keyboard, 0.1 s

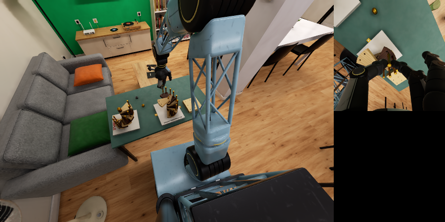R -32 616 657, 1 100 4, 36 -4 93, 5, tips 0 -16 175, 30 95 176, 0 13 177, -30 94 176. Base. Camera 1639, 0 83 56, 100 0 0

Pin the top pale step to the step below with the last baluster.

> x5
